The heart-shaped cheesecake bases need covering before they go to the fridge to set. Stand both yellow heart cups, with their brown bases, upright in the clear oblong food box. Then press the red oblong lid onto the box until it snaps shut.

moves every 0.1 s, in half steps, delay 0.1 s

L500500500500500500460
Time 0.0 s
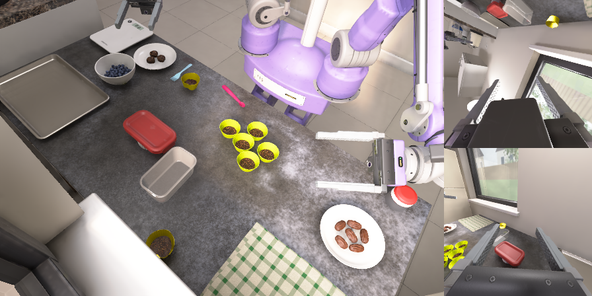C554 R450609428492512401401506509080e534541492 L554607326401509508497544410080e608548407

L491506517494506494460
L481518544486514489460
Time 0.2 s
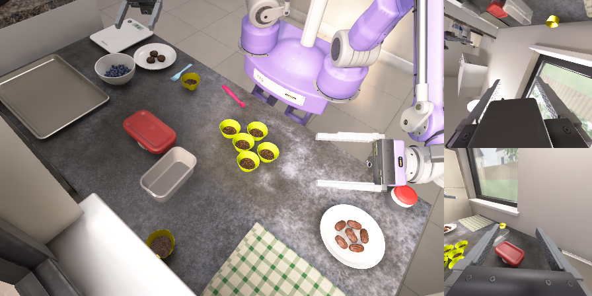C554 R450609428492512401401506509080e534541492 L554607326401510508497543410069e608548407

L468526571477522483464
L461532589469530477500
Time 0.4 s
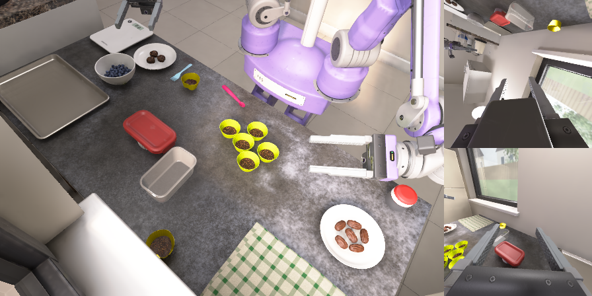C554 R450609428492512401401506509080e534541492 L552610332402516514493537407040e607547409

L457538596463536477500
L458538597462540479500
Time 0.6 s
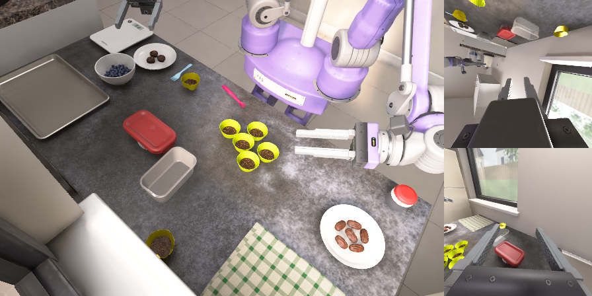C554 R450609428492512401401506509080e534541492 L547613343406527523484526405025e606545415

L460538596462540481500
L463536593461540483500
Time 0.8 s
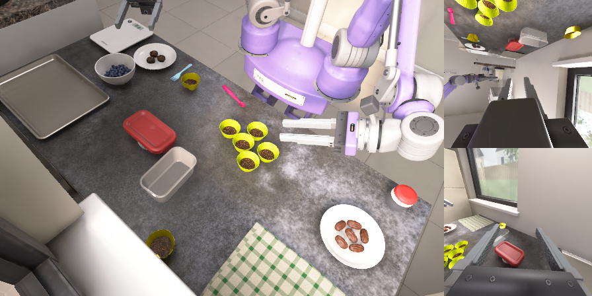C554 R450609428492512401401506509080e534541491 L542618354413538532471513405025e605544420

L464534589460542486500
L464534586460542488500
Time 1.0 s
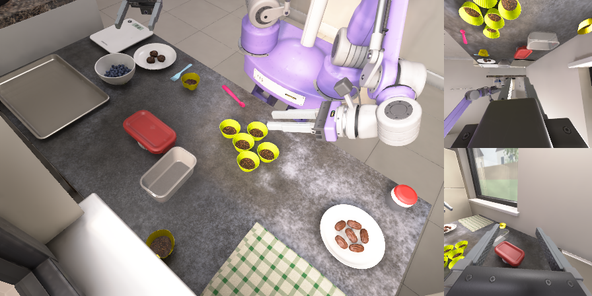C554 R450609428492512401401506509080e534541491 L538622364421549538457501410025e604542426

L464534583460544491500
L467532580462544493500
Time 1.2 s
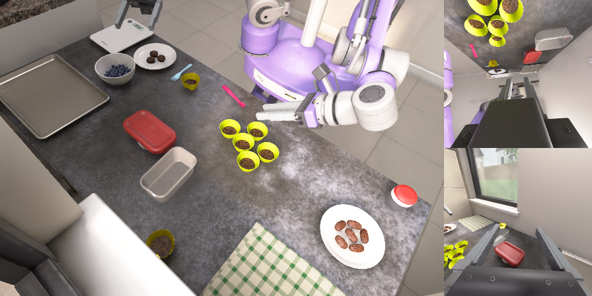C554 R450609428492512401401506509080e534541492 L534626373430558542443490419025e605541431

L467530578462544496500
L466530576463544497500
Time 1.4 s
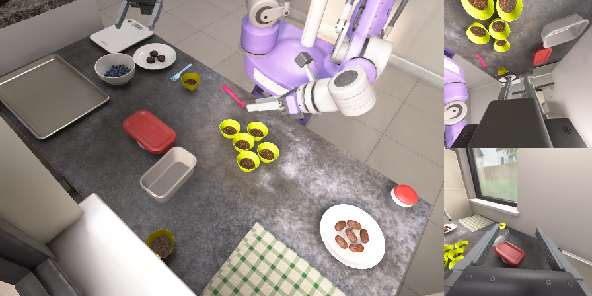C554 R450609428492512401401506509080e534541491 L530629382439566544429481432025e606540435

L467530575465544498500
L467530572465546501500
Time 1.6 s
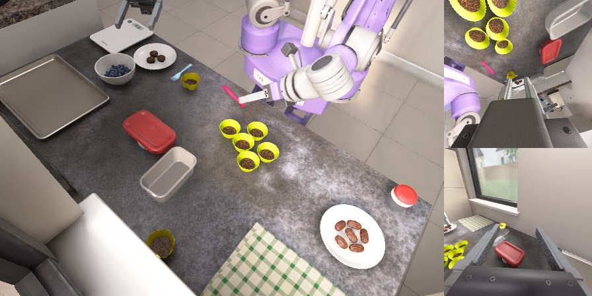C554 R450609428492512401401506509080e534541491 L526633391448573544419473449025e608540439

L468530571465546501500
L467528569466546503500
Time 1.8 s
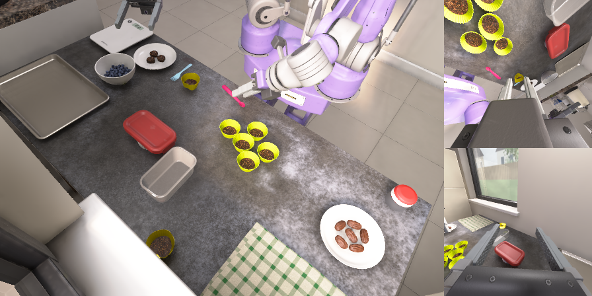C554 R450609428492512401401506509080e534541491 L522636399455579543411467468025e610540440

L467528569466548505500
L467528566466548505500
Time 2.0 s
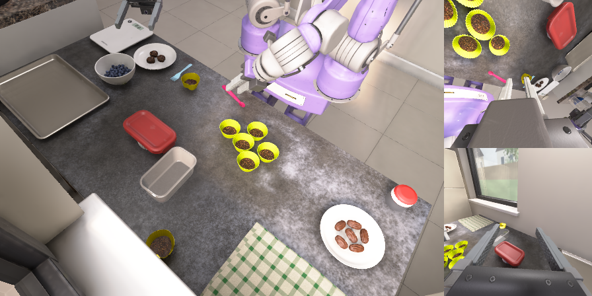C554 R450609428492512401401506509080e534541491 L519639407462584539408463490025e612540440

L468526565467548507500
L467526563467548507500
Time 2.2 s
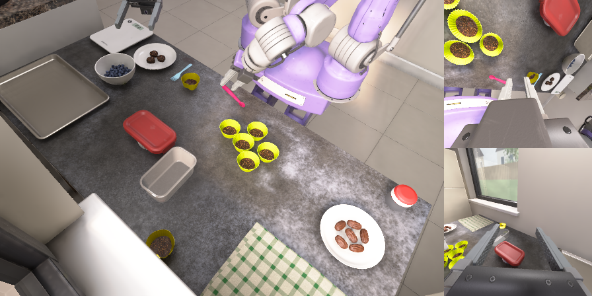C554 R450609428492512401401506509080e534541491 L515642414467588534409461512025e613540440

L466528565467548507500
L464528563469548508500
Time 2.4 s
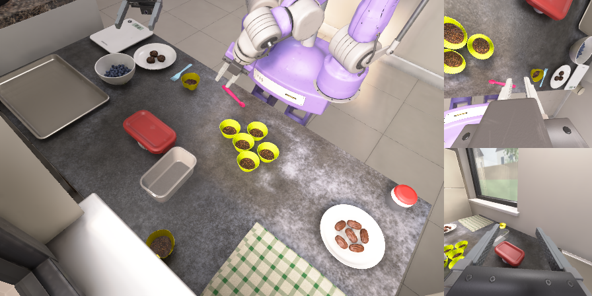C554 R450609428492512401401506509080e534541492 L511645421471591529414462534025e613540438

L464526561470548510500
L464526561470548510500
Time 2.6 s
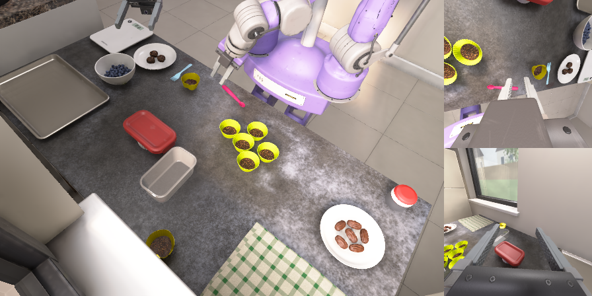C554 R450609428492512401401506509080e534541492 L507649428472593523424464554025e611540437

L464526561470548510500
L464528561470548510500
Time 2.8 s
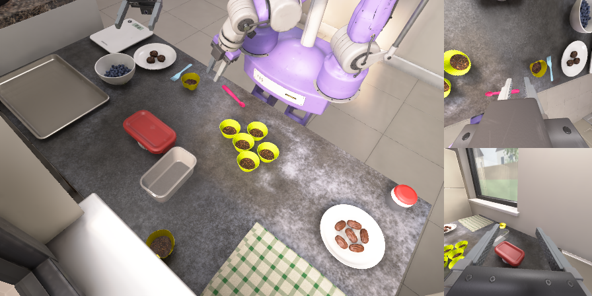C554 R450609428492512401401506509080e534541492 L503652435473595517437469571025e608540435

L464528558472550511500
L463528556470550513500
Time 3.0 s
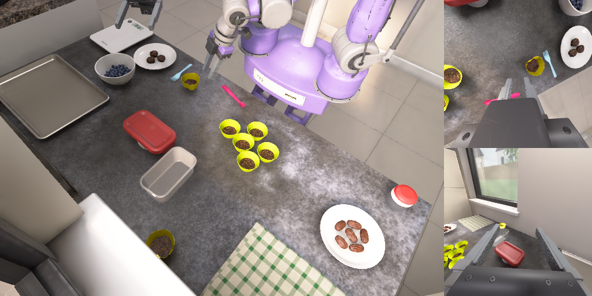C554 R450609428492512401401506509080e534541492 L499655442472595511453476585025e603541435

L461530555470548513500
L461532552473544513500
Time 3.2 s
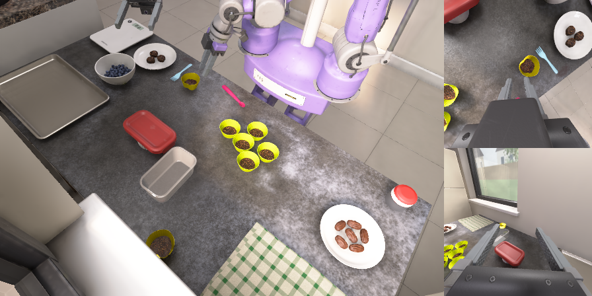C554 R450609428492512401401506509080e534541492 L495658448469595505471485594025e598542435

L467530541479538510500
L473524530484530507500
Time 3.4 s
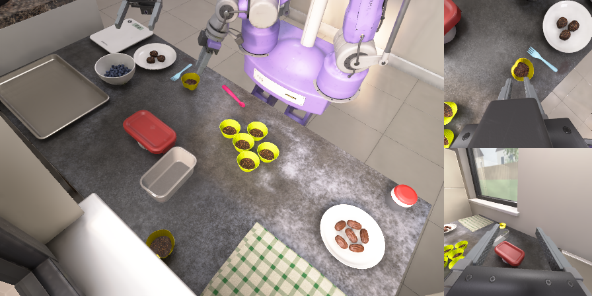C554 R450609428492512401401506509080e534541492 L491662453465594501487494599025e592543437

L483516517490518504500
hold
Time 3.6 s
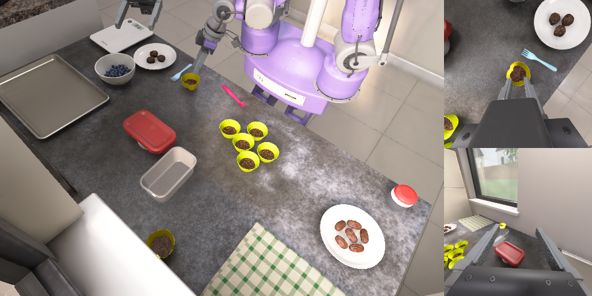C554 R450609428492512401401506509080e534541492 L488664456463593500497499600025e587544438

L499502501
L500500500500500500500
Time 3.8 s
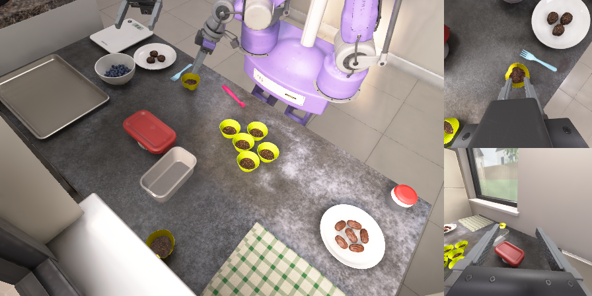C554 R450609428492512401401506509080e534541491 L488665457463593500499500600025e585545439

hold
hold
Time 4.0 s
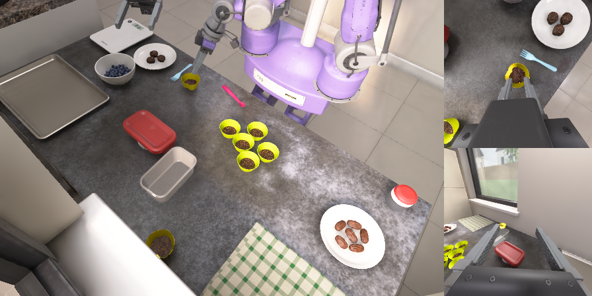C554 R450609428492512401401506509080e534541492 L488665457463593499499500600025e585545439

L500502500
L494516500
L489530500
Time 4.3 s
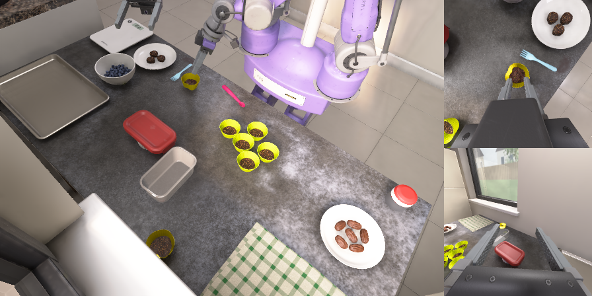C554 R450609428492512401401506509080e534541492 L488665457463593499499500600025e585545439

L486538500
L489540500
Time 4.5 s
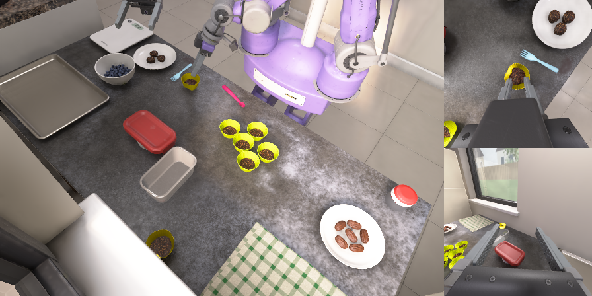C554 R450609428492512401401506509080e534541492 L487668457463593499499500600025e582546439

L492534500
L494524500500500500517
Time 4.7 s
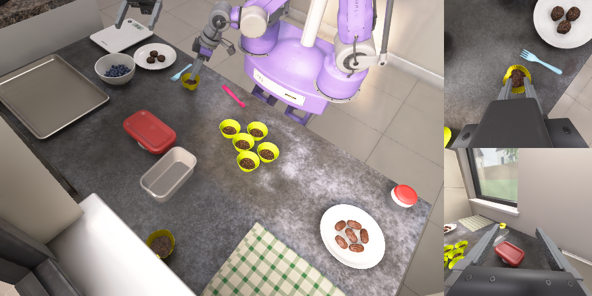C554 R450609428492512401401506509080e534541491 L485673457463593499499500600025e577548440

L497514500
L499506501
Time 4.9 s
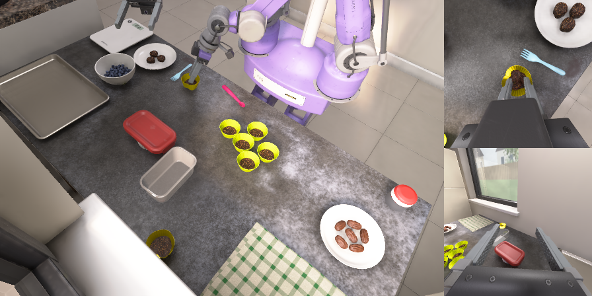C554 R450609428492512401401506509080e534541492 L485675457462593499499500600025e574549440

hold
hold
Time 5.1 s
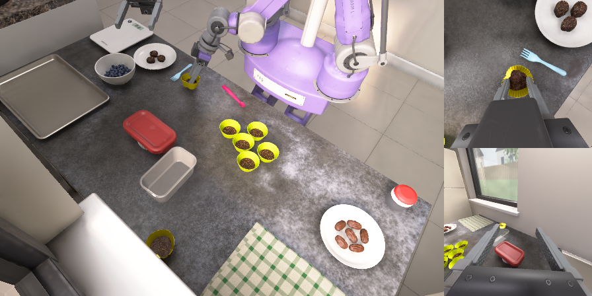C554 R450609428492512401401506509080e534541492 L484676457462593499499500600038e574550440

hold
hold
hold
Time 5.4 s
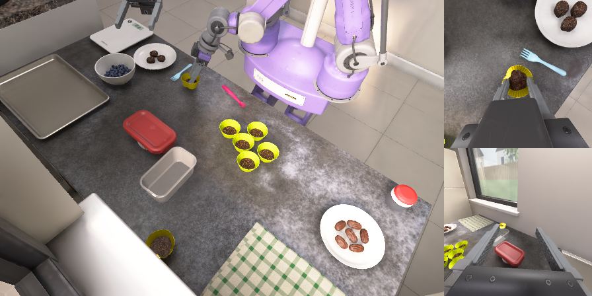C554 R450609428492512401401506509080e534541491 L484676457463593499499500600038e574550440

L499486490501498501500
L499472476501494501500
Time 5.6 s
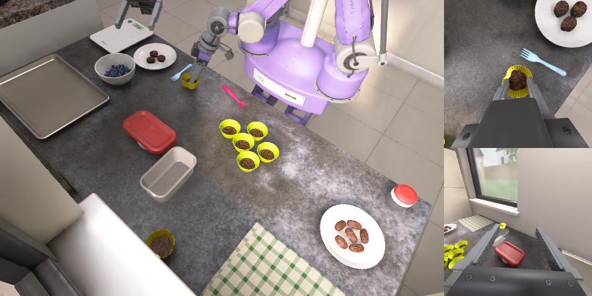C554 R450609428492512401401506509080e534541492 L484676457463593499499500600038e574550440

L499460450500488500500
L499454425500482500500
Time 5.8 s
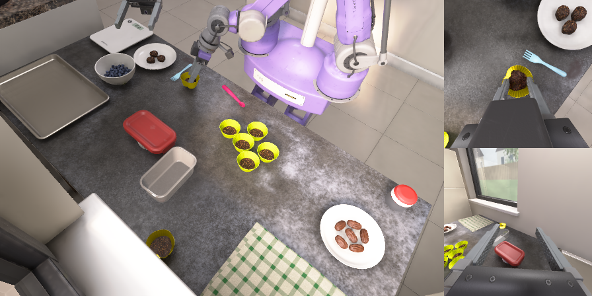C554 R450609428492512401401506509080e534541492 L484673454462593499497500600038e576548439

L499456402500476500500
L498462387500470500500
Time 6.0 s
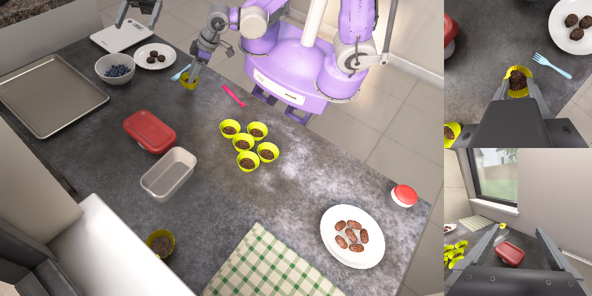C554 R450609428492512401401506509080e534541492 L484668446462593497490499600038e581546437

L498468378499466501500
L498474376497466500500
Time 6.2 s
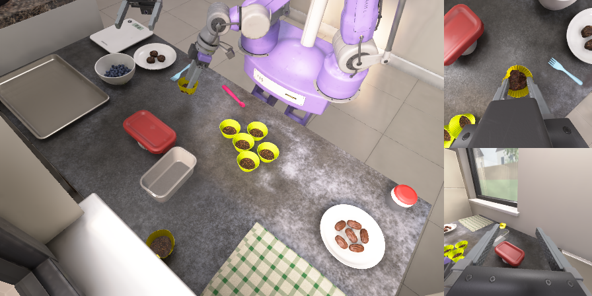C554 R450609428492512401401506509080e534541492 L484664434463593493479499598038e585545435

L498478373499466499500
L498482373500466500500
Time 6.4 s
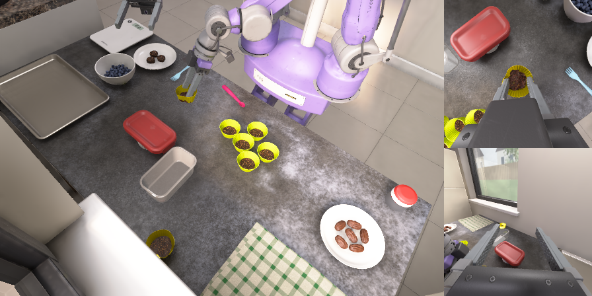C554 R450609428492512401401506509080e534541492 L484661420465593488467500594038e587545433

L498486373499466501500
L498490373499466501500
